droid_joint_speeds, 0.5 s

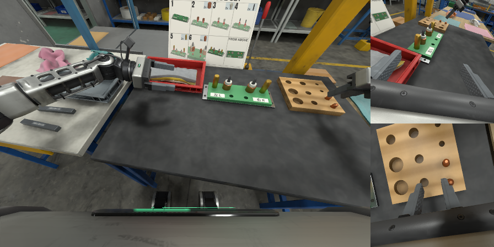R joints 96 91 -97 94 -97 62 14, 449 -544 906, 46 -8 -88, -18 -98 0, 33. L joints 68 46 -78 86 -27 46 -86, 504 51 938, 7 -98 -21, -100 -7 0, 110. Torso joints 341. Base. Head 0 55. Camera 112 0 1204, 57 0 -82, 0 -100 0

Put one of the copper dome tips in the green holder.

[-0.08, 0.05, -0.04, -0.18, 0.12, -0.14, -0.25, 0.70, 0.00, 0.00, 0.00, 0.00, 0.00, 0.00, 0.00, 0.00, 0.000, 0.000, 0.000, 0.000, 0.00, 0.00]
